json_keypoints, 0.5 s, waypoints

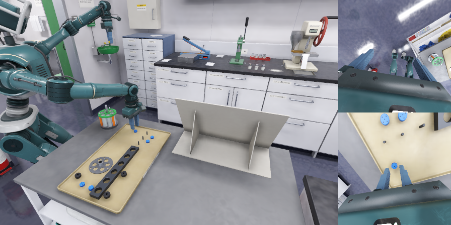R 528 -354 46, 0 0 -100, -78 -63 0, 27. L 530 233 405, 0 0 -100, 0 -100 0, 110. Base. Camera 388 -1202 592, 33 81 -49, 92 -38 -2
{"right": {"points": [528.3, -354.4, 166.2, 546.6, -339.7, 46.2, 509.9, -369.2, 46.3]}, "left": {"points": [530.3, 233.2, 524.7, 530.5, 168.2, 404.7, 530.3, 298.2, 404.7]}, "base": [0.0, 0.0, 0.000]}

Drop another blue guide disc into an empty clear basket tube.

{"right": {"points": [528.3, -353.8, 140.3, 546.7, -339.0, 20.3, 510.0, -368.5, 20.3]}, "left": {"points": [530.5, 233.1, 524.6, 530.6, 168.1, 404.6, 530.4, 298.1, 404.6]}, "base": [0.1, 0.1, 0.000]}
